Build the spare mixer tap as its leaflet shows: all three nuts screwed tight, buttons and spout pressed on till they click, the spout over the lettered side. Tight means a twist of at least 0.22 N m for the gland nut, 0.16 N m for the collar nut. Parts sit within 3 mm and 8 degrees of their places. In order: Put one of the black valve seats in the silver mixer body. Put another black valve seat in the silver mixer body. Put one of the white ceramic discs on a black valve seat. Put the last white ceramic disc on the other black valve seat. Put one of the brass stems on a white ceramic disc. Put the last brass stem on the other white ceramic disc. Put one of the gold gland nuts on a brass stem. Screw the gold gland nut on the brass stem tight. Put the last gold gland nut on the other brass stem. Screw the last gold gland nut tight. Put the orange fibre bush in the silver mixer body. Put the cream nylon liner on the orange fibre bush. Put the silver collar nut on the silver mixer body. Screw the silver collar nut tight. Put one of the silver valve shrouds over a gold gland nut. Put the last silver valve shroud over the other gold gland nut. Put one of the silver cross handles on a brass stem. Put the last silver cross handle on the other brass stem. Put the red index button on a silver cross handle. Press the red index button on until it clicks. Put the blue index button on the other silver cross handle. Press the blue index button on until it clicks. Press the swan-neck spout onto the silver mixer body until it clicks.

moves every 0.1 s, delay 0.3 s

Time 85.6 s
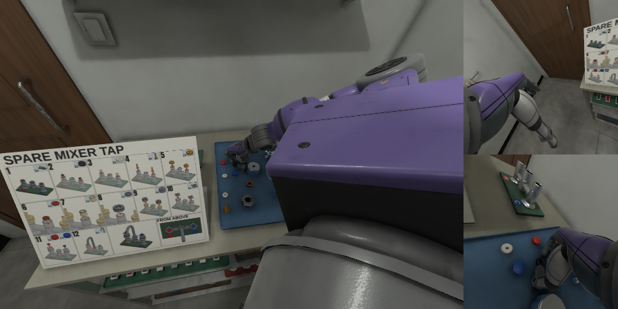C542 R504622364500600500430500572014t517526606i517568608m507543574r490540566e578529328 L394543207500600500586500449096t515512623i521394624m504394625r487393622e425532129 E440543

hold
Ri500495500
Ri500495500
Rt500501500i500495500
Rt499498500i500499499
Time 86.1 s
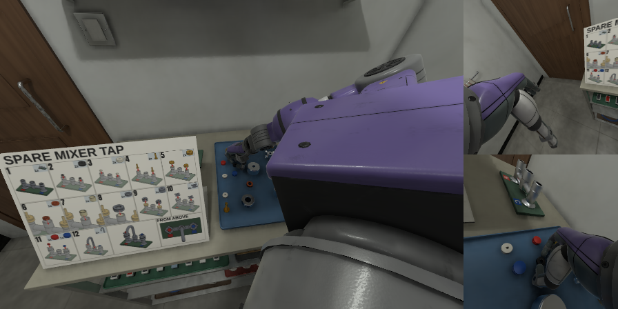C542 R504622364500600500430500572009t517530606i518564608m507543574r490540566e578529329 L394543207500600500586500449096t515512623i521394624m504394625r487393622e425532129 E440543

Rt500501499i501498498m500500497r500500497
hold
Rt501504498i501497499m500500497r500500497
Rt500503499m500500497r500500497
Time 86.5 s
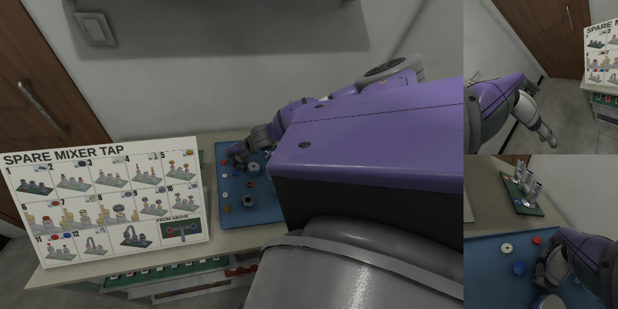C542 R504622364500600500430500572007t517530606i518561608m507543574r490540566e578529329 L394543207500600500586500449096t515512623i521394624m504394625r487393622e425532129 E440543

Rm500500497r500500497
Ri500496499m500500497r500500497
Rt500502499m500500497r500501498
R500499500
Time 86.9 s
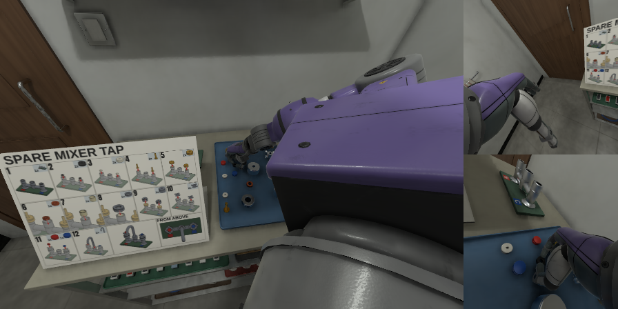C542 R504622364500600500430500572006t518531606i519561608m507544570r490540562e578529329 L394543207500600500586500449096t515512623i521394624m504394625r487393622e425532129 E440543

R500495500
R498487500m500501499r500501499
R494476501
R485470501
